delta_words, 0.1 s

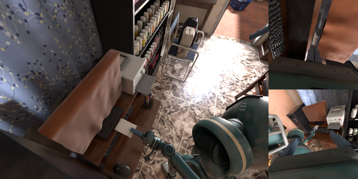R 499 291 427, -89 37 -25, -17 22 96, 110. L -10 713 230, -87 1 50, -1 -100 1, 0. Camera 719, 0 81 58, 100 0 0

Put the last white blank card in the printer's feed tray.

R right 0 L right 3 up 6 away 7 cw 7 close 1
